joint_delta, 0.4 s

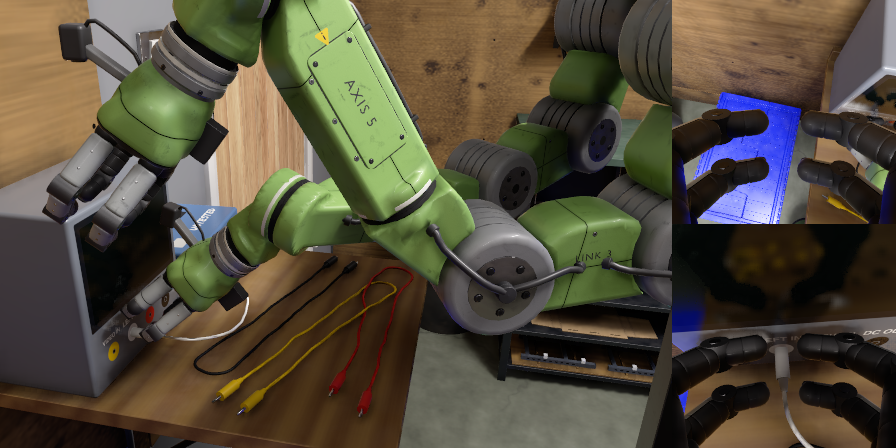R joints -45 16 48 36 -17 -79 167, 646 155 931, 77 -6 -63, -8 -100 -1, 18, tips 18 -18 131, 18 16 130, -18 18 131, -18 -18 131. L joints 19 3 69 78 68 -149 145, 577 338 1135, 60 8 -80, 14 -99 1, 19, tips 18 18 131, 18 -18 131, -18 -18 131, -18 18 131. Torso joints 693. Base. Camera 287 749 1324, 18 -91 -38, -98 -20 1

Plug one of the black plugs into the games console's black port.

R528339689604669310460501t500500499i500501500m500500500r500500500 L496494502503504500497501t500499499i500500500m500500500r500500500 B500500500
